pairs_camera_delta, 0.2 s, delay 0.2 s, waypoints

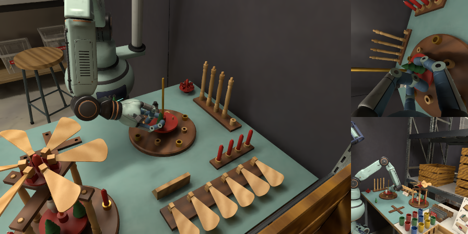R -52 -2 846, 84 11 54, -44 73 53, 29, tips 0 28 102, 17 9 147, -16 12 147. Base. Camera 1432, 4 -78 -62

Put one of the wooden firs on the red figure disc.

position x=+0 y=+4 z=+3 rotation rx=-0.2 ry=+0.1 rz=-0.1 grip=-14 thumb thumb_x=+0 thumb_y=+0 thumb_z=+0 index index_x=-11 index_y=-1 index_z=-4 middle middle_x=+9 middle_y=-2 middle_z=-4 | base forward=-1 left=+0 turn_left=+0.0
